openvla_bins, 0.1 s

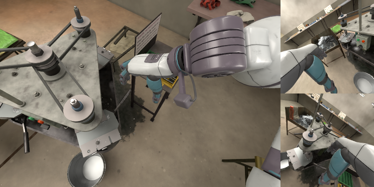R -1 -16 428, -11 47 88, -83 -53 19, 105, tips 22 -5 153, 30 120 155, 6 121 154. L -473 383 227, -5 42 91, 85 49 -17, 119, tips 22 14 152, 30 -130 154, 6 -130 154. Base. Camera 1461, 8 -47 -88

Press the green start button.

137 123 137 127 127 138 185 128 131 128 128 125 128 128 125 128 128 122 142 135 132 129 255 128 128 128 128 128 128 128 128 128 128 128 128
